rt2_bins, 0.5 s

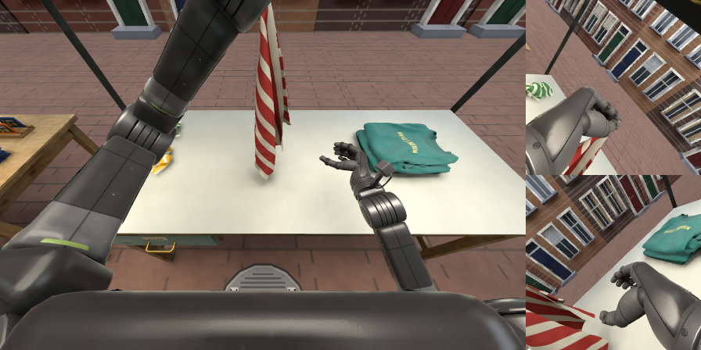R 446 -219 1040, 71 65 -26, 68 -74 0, 60, tips 15 9 124, 21 85 126, 4 84 125, -13 85 122, -27 87 109. L 564 -4 1400, 81 -56 -17, -56 -83 0, 0, tips 12 -40 125, 21 -49 125, 5 -51 127, -13 -48 122, -27 -49 110. Base. Head 0 54. Camera 66 -6 1446, 58 0 -81, 0 -100 0

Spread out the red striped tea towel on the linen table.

0 128 128 128 128 128 128 94 128 128 128 128 128 128 128 128 128 128 128 128 128 128 128 128 128 128 128 128 128 255 128 128 128 128 128 128 128 128 128 128 128 128 128 128 128 128 128 128 128 128
